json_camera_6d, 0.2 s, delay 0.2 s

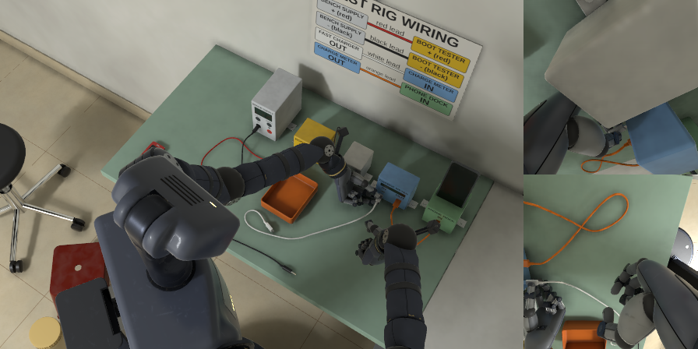R 266 149 1554, -33 -41 85, 16 87 48, 11, tips 18 29 106, 17 66 107, 6 43 74, -10 41 66, -21 39 60. L 322 64 1730, 88 47 -10, 16 -48 -86, 2, tips 15 -37 124, 23 -54 126, 5 -54 125, -10 -42 56, -22 -42 51. Base. Camera 1569, -3 -51 -86
{"right": {"position": [0.266, 0.149, 1.554], "rotation": [0.929, -0.292, 0.225, 0.157, 0.865, 0.476], "gripper": 0.011, "thumb": [0.018, 0.029, 0.106], "index": [0.017, 0.066, 0.107], "middle": [0.006, 0.043, 0.074], "ring": [-0.010, 0.041, 0.066], "little": [-0.021, 0.039, 0.060]}, "left": {"position": [0.322, 0.064, 1.730], "rotation": [0.455, -0.739, 0.497, 0.159, -0.482, -0.862], "gripper": 0.002, "thumb": [0.015, -0.037, 0.124], "index": [0.023, -0.054, 0.126], "middle": [0.005, -0.054, 0.125], "ring": [-0.010, -0.042, 0.056], "little": [-0.022, -0.042, 0.051]}, "base": [0.000, 0.000, 0.000]}

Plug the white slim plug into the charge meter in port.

{"right": {"position": [0.266, 0.149, 1.554], "rotation": [0.929, -0.292, 0.226, 0.157, 0.866, 0.476], "gripper": 0.011, "thumb": [0.018, 0.028, 0.107], "index": [0.017, 0.066, 0.107], "middle": [0.006, 0.043, 0.074], "ring": [-0.010, 0.041, 0.065], "little": [-0.021, 0.039, 0.059]}, "left": {"position": [0.326, 0.059, 1.733], "rotation": [0.454, -0.739, 0.498, 0.160, -0.482, -0.862], "gripper": 0.000, "thumb": [0.016, -0.051, 0.119], "index": [0.022, -0.045, 0.123], "middle": [0.005, -0.048, 0.122], "ring": [-0.011, -0.043, 0.056], "little": [-0.021, -0.041, 0.052]}, "base": [0.000, 0.000, 0.000]}
